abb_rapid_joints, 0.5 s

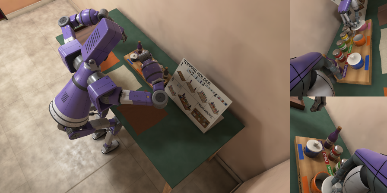R joints 121 49 -73 126 76 -71 32, 473 -62 126, 0 -1 -100, 70 71 0, 6, tips 14 36 125, 24 57 125, 6 57 126, -10 43 56. L joints 124 80 -72 121 105 -67 -12, 453 239 148, 0 0 -100, -61 80 0, 52, tips 15 -13 124, 24 -80 125, 6 -80 126, -10 -40 66. Torso joints 277. Base. Camera -140 -892 1367, 31 42 -85, 80 -60 -1
T_ROB_R: MoveAbsJ [121.4,49.4,-73.2,125.7,76.2,-71.1,32.1], vmax, fine, tool0;
T_ROB_R: g_MoveTo 6.1;
T_ROB_R: Set_thumb [14.0,35.6,124.6];
T_ROB_R: Set_index [23.6,56.8,125.3];
T_ROB_R: Set_middle [5.7,56.6,126.0];
T_ROB_R: Set_ring [-9.9,42.9,55.6];
T_ROB_L: MoveAbsJ [123.7,80.0,-72.2,120.6,105.3,-67.2,-11.9], vmax, fine, tool0;
T_ROB_L: g_MoveTo 52.2;
T_ROB_L: Set_thumb [15.1,-13.2,124.3];
T_ROB_L: Set_index [24.0,-80.5,125.3];
T_ROB_L: Set_middle [6.2,-80.4,125.5];
T_ROB_L: Set_ring [-9.9,-40.2,65.9];
Set_torso [276.6];
Set_base [0.0,0.0,0.0];

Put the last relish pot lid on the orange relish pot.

T_ROB_R: MoveAbsJ [117.8,43.7,-75.6,123.2,70.0,-68.9,33.2], vmax, fine, tool0;
T_ROB_R: g_MoveTo 0.0;
T_ROB_R: Set_thumb [14.0,50.6,119.7];
T_ROB_R: Set_index [22.5,49.9,122.4];
T_ROB_R: Set_middle [5.6,49.2,122.7];
T_ROB_R: Set_ring [-9.9,42.1,56.3];
T_ROB_L: MoveAbsJ [123.7,80.1,-72.2,120.6,105.3,-67.2,-11.9], vmax, fine, tool0;
T_ROB_L: g_MoveTo 52.3;
T_ROB_L: Set_thumb [15.1,-13.8,124.2];
T_ROB_L: Set_index [23.9,-80.7,125.4];
T_ROB_L: Set_middle [6.1,-80.6,125.6];
T_ROB_L: Set_ring [-9.9,-40.2,66.0];
Set_base [-0.2,-0.1,0.0];
